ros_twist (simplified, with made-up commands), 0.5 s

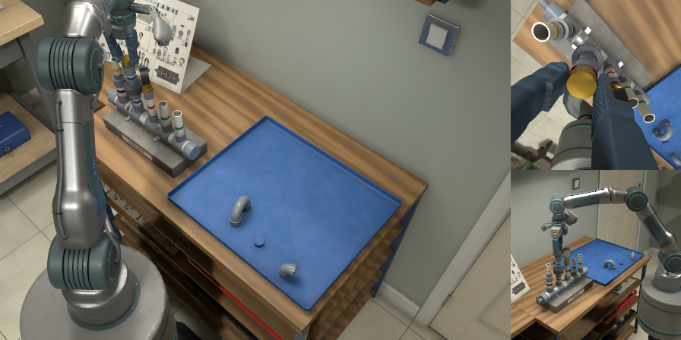R 507 389 301, 0 0 -100, 45 -89 0, 31. Base. Camera -138 -607 1209, 48 40 -78, 65 -76 1

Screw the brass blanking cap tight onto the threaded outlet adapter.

twist: {linear: {x: -0.009, y: -0.003, z: -0.006}, angular: {x: 0.00, y: 0.00, z: -0.50}}
gripper: {position: 0.022}
cmd_vel: {linear: {x: 0.000, y: 0.000}, angular: {z: 0.000}}
